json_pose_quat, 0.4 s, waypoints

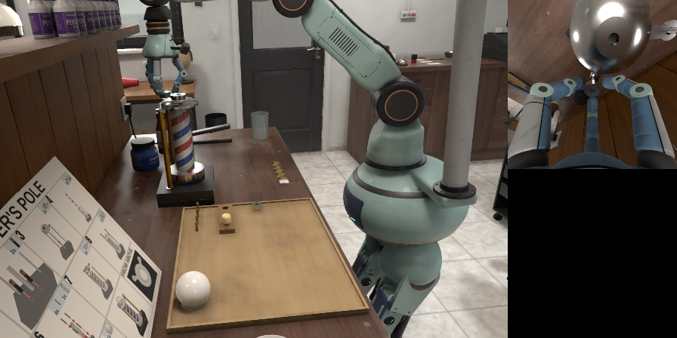R 598 -117 285, 1 0 -100, 94 35 1, 35, tips 0 -26 147, 22 13 147, -22 13 147. Base. Camera 454 982 494, -8 -92 -39, -99 10 -3
{"arm": {"position": [0.598, -0.117, 0.285], "rotation": [0.003, 0.570, 0.822, 0.004], "gripper": 0.035, "thumb": [0.000, -0.026, 0.147], "index": [0.022, 0.013, 0.147], "middle": [-0.022, 0.013, 0.147]}, "base": [0.000, 0.000, 0.000]}

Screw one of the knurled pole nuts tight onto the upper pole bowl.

{"arm": {"position": [0.597, -0.117, 0.285], "rotation": [0.004, 0.150, 0.989, -0.001], "thumb": [0.000, -0.025, 0.147], "middle": [-0.023, 0.012, 0.146]}}
